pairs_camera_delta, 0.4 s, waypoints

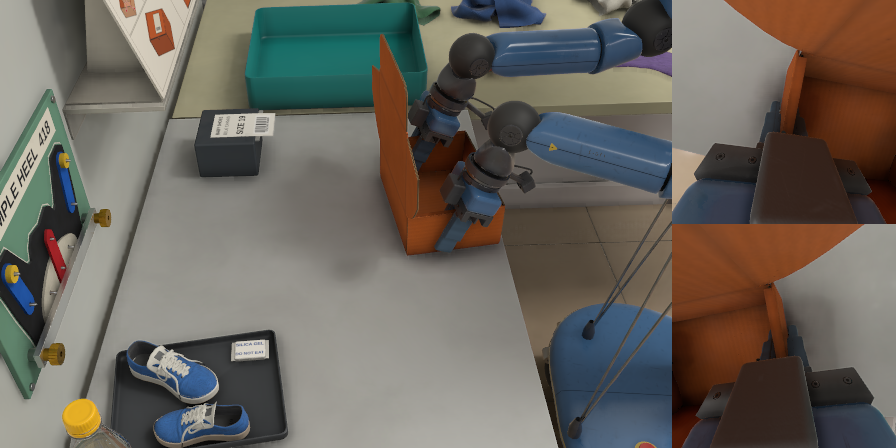R 136 -114 1347, -40 73 55, -15 -64 75, 14. L 174 25 1193, -38 74 56, -16 -64 75, 13. Base. Camera 826, -3 -76 -65

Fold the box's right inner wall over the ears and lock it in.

R: position x=+4 y=+16 z=+17 rotation rx=+0.0 ry=+0.9 rz=-0.2 grip=-4 | L: position x=+0 y=+7 z=+5 rotation rx=-0.2 ry=-0.3 rz=+0.4 grip=-4 | base forward=+0 left=+0 turn_left=+0.0
